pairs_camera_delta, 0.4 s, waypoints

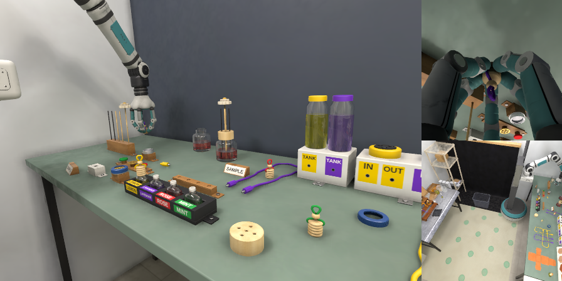R -292 -50 1066, 5 98 21, 54 15 -83, 18, tips 0 -16 146, 16 -5 145, 10 14 146, -10 14 145, -16 -6 145. Base. Camera 249, -5 -98 -21

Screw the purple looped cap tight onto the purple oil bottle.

position x=+73 y=-18 z=-65 rotation rx=-0.5 ry=-12.4 rz=-2.3 grip=-15 thumb thumb_x=+0 thumb_y=+8 thumb_z=-4 index index_x=-11 index_y=+3 index_z=-6 middle middle_x=-7 middle_y=-10 middle_z=-6 ring ring_x=+7 ring_y=-9 ring_z=-6 little little_x=+12 little_y=+4 little_z=-7 | base forward=+0 left=+0 turn_left=+0.0
